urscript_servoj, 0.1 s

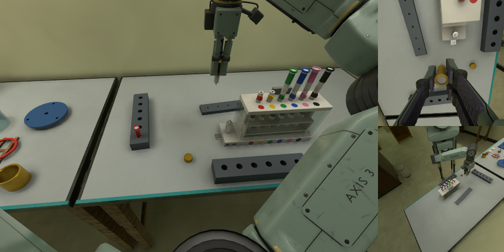R joints 31 120 -71 86 -60 108 129, 677 162 246, 1 1 -100, -90 -44 -1, 17. Torso joints 611. Base. Head 26 46. Camera 228 35 482, 62 30 -72, 44 -90 0
servoj([0.5466, 2.0989, -1.2408, 1.4956, -1.0416, 1.8812, 2.2468])
rq_move(220)
set_torso([0.611])
set_base([0.000, 0.000, 0.0000])
set_head([0.4534, 0.8033])

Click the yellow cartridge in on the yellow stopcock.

servoj([0.6722, 2.0972, -1.2066, 1.4590, -1.0453, 1.9361, 2.1424])
rq_move(234)
